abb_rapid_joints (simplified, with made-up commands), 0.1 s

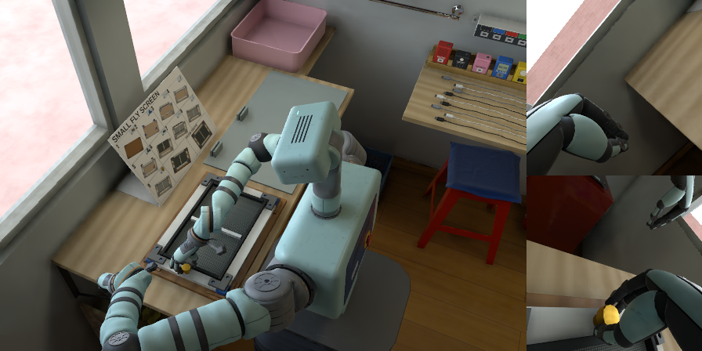R joints 63 27 -78 104 52 -68 68, 404 67 58, 1 0 -100, 66 75 0, 24, tips 13 22 105, 18 58 106, 3 58 105. L joints 81 71 -98 113 49 -57 105, 518 251 126, 9 0 -100, -100 1 -9, 0, tips 12 -35 104, 18 -42 105, 4 -41 105. Torso joints 288. Base. Camera -140 699 1384, 28 -60 -75, -91 -42 0
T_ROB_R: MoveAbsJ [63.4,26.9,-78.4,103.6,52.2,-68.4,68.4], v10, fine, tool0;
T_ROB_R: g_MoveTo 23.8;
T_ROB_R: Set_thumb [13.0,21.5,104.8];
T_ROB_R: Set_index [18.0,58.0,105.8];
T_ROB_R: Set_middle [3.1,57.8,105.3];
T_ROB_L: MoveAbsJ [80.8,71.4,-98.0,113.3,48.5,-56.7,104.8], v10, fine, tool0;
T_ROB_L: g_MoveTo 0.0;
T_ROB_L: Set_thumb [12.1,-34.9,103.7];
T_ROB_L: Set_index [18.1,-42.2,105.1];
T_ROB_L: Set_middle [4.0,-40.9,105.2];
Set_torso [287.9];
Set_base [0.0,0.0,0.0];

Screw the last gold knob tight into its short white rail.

T_ROB_R: MoveAbsJ [64.0,27.5,-78.9,103.5,52.6,-66.4,67.2], v30, fine, tool0;
T_ROB_R: g_MoveTo 6.1;
T_ROB_R: Set_thumb [14.0,36.5,99.8];
T_ROB_R: Set_index [17.0,47.0,102.8];
T_ROB_R: Set_middle [4.1,52.8,103.3];
T_ROB_L: Set_thumb [13.0,-38.8,102.8];
T_ROB_L: Set_index [18.1,-39.3,104.2];
T_ROB_L: Set_middle [4.0,-39.9,104.8];
Set_base [0.1,0.1,0.0];
